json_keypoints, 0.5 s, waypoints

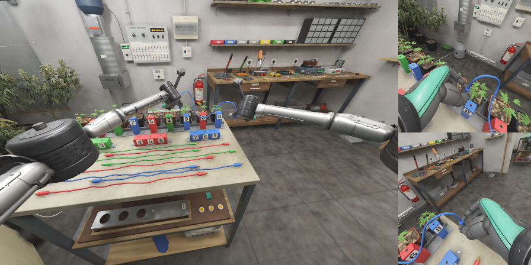R 731 -183 146, 65 34 -68, 47 -88 0, 2, tips 14 35 123, 16 59 125, 7 45 63, -10 43 56, -22 42 51. L 806 105 163, 59 -41 -70, -56 -83 0, 2, tips 17 -35 124, 16 -58 125, 7 -45 63, -10 -43 56, -22 -42 51. Base. Head 0 28. Camera 148 0 451, 81 0 -58, 0 -100 0
{"right": {"points": [653.3, -224.0, 227.6, 725.9, -173.4, 145.8, 736.1, -192.6, 145.9], "thumb": [14.4, 35.1, 123.5], "index": [16.2, 58.9, 124.9], "middle": [6.8, 44.9, 62.8], "ring": [-10.0, 43.4, 55.6], "little": [-21.9, 41.7, 51.0]}, "left": {"points": [735.6, 153.4, 246.3, 800.4, 95.8, 162.7, 812.5, 113.6, 162.6], "thumb": [16.6, -35.1, 123.9], "index": [16.1, -58.5, 125.3], "middle": [6.8, -44.8, 62.6], "ring": [-10.0, -42.7, 55.9], "little": [-22.1, -42.3, 50.8]}, "base": [0.0, 0.0, 0.000], "head": [-0.001, 0.492]}

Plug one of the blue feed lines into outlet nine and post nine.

{"right": {"points": [652.9, -223.7, 227.6, 725.9, -173.9, 145.8, 735.3, -191.5, 145.9], "thumb": [16.4, 46.1, 120.5], "index": [17.2, 47.9, 120.9], "ring": [-10.2, 43.7, 55.4], "little": [-21.5, 41.7, 51.0]}, "left": {"points": [726.2, 133.4, 239.6, 794.5, 78.0, 157.3, 805.7, 94.5, 157.9], "thumb": [18.2, -47.3, 119.7], "index": [18.1, -45.5, 120.5], "middle": [6.8, -44.9, 62.6], "ring": [-10.1, -42.9, 55.8], "little": [-21.8, -42.4, 50.8]}, "base": [-0.1, 0.1, 0.000]}
